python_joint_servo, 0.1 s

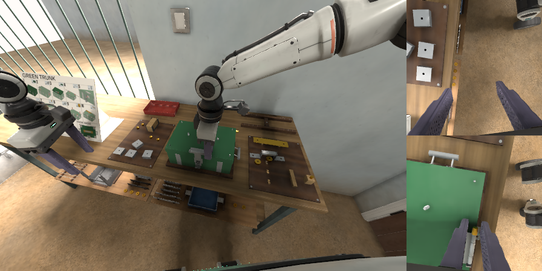R joints 122 12 -129 97 122 -60 173, 445 -58 926, 0 0 -100, -95 30 0, 22. L joints 89 67 -84 101 91 -95 -59, 448 371 941, 0 0 -100, -100 4 0, 76. Torso joints 352. Base. Head -6 46. Camera 150 -8 1322, 69 -7 -72, -10 -99 0
right.servo_j([2.130, 0.203, -2.251, 1.688, 2.136, -1.042, 3.012])
right.gripper.move(0.022)
left.servo_j([1.550, 1.171, -1.470, 1.755, 1.580, -1.656, -1.023])
left.gripper.move(0.076)
torso.move(0.352)
base.move(0.000, 0.000, 0.000)
head.move(-0.101, 0.799)

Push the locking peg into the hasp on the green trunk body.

right.servo_j([2.173, 0.230, -2.254, 1.715, 2.161, -1.056, 2.990])
left.servo_j([1.550, 1.171, -1.470, 1.757, 1.580, -1.655, -1.022])
